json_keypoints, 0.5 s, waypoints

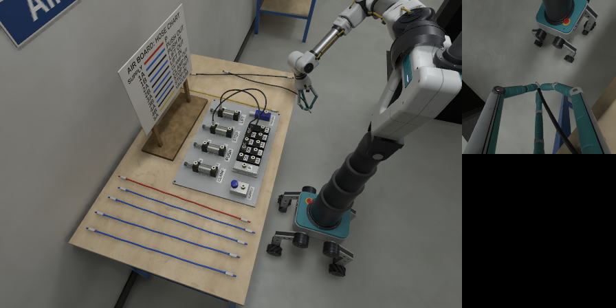R 241 -412 781, -40 4 -92, 92 -1 -40, 7, tips 0 -10 199, 9 5 199, -9 5 199. Base. Camera 331 692 1841, 17 -53 -83, -95 -30 -1
{"arm": {"points": [289.3, -417.9, 891.2, 228.8, -412.3, 786.8, 253.9, -412.6, 775.9], "thumb": [0.0, -10.4, 199.3], "index": [8.6, 4.9, 199.3], "middle": [-8.6, 5.1, 199.2]}, "base": [0.0, 0.0, 0.000]}

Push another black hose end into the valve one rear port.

{"arm": {"points": [287.5, -411.0, 1033.5, 262.7, -412.2, 915.6, 282.0, -407.6, 913.2], "thumb": [0.0, -3.6, 197.2], "index": [0.3, 0.1, 195.8], "middle": [-0.4, 0.3, 195.7]}}
